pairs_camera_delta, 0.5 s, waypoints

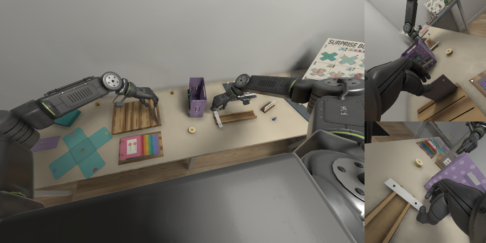R 202 -65 707, 0 50 87, -98 16 -9, 11, tips 14 22 90, 15 55 91, 5 37 62, -9 34 55, -18 33 49. L -150 -81 603, 14 46 88, -96 27 1, 12, tips 12 -27 104, 20 -51 106, 5 -52 105, -9 -34 55, -18 -32 50. Base. Head -12 60. Camera 1422, 0 -50 -87

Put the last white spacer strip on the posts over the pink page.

R: position x=+4 y=+21 z=+3 rotation rx=+0.0 ry=+0.1 rz=+0.0 grip=+2 thumb thumb_x=+0 thumb_y=+0 thumb_z=+1 index index_x=-1 index_y=+3 index_z=+1 middle middle_x=+0 middle_y=+0 middle_z=+1 ring ring_x=+0 ring_y=+0 ring_z=+0 little little_x=+0 little_y=+0 little_z=+1 | L: position x=+3 y=+1 z=+19 rotation rx=-0.2 ry=+0.3 rz=+0.3 grip=-1 thumb thumb_x=+0 thumb_y=+0 thumb_z=+0 index index_x=+0 index_y=+0 index_z=+0 middle middle_x=+0 middle_y=+0 middle_z=+0 ring ring_x=+0 ring_y=+0 ring_z=+0 little little_x=+0 little_y=+0 little_z=+0 | base forward=+0 left=+0 turn_left=+0.0 | head pan=-0.1 tilt=+0.0
